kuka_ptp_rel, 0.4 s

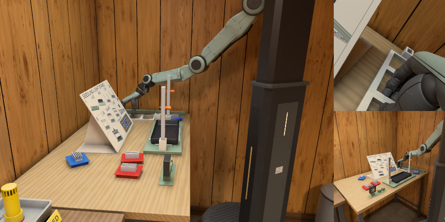R joints -38 37 40 26 -44 -34, 573 500 19, -6 6 -100, 48 88 2, 11, tips 20 41 148, 27 71 150, 5 72 149, -16 71 145. Torso joints 769. Base. Camera -935 970 489, 87 -42 -27, -44 -90 1

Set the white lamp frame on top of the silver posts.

PTP_REL {A1 -0.01, A2 -1.90, A3 6.81, A4 -1.93, A5 -4.39, A6 2.81}
GRIP(0.0)
SET_ring({ring_x 0.7, ring_y -1.5, ring_z -0.1})
